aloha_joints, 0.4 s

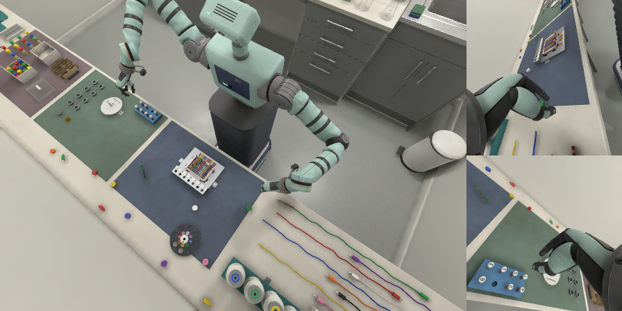R joints 26 134 -27 132 95 -44 78, 398 -403 203, 0 0 -100, 96 -29 0, 8, tips 12 24 105, 13 53 105, 5 36 63. L joints -3 68 20 114 123 -92 -10, 376 390 93, 0 -1 -100, -60 80 -1, 8, tips 13 -25 104, 13 -54 106, 5 -37 63. Torso joints 239. Base. Camera 628 411 1012, -30 -24 -92, -59 81 -2
[-0.044, 1.184, 0.349, 1.995, 2.154, -1.601, -0.172, 0.10, 0.013, -0.025, 0.104, 0.013, -0.054, 0.106, 0.005, -0.037, 0.063, 0.453, 2.338, -0.474, 2.297, 1.661, -0.772, 1.355, 0.10, 0.012, 0.024, 0.105, 0.013, 0.053, 0.105, 0.005, 0.036, 0.063, 0.239, 0.000, 0.000, 0.000]

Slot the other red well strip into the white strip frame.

[-0.017, 1.263, 0.367, 1.588, 2.526, -1.949, -0.615, 0.10, 0.013, -0.025, 0.104, 0.013, -0.054, 0.105, 0.005, -0.037, 0.062, 0.457, 2.343, -0.475, 2.297, 1.668, -0.772, 1.350, 0.10, 0.012, 0.025, 0.105, 0.013, 0.053, 0.105, 0.005, 0.036, 0.062, 0.238, 0.000, 0.000, 0.000]
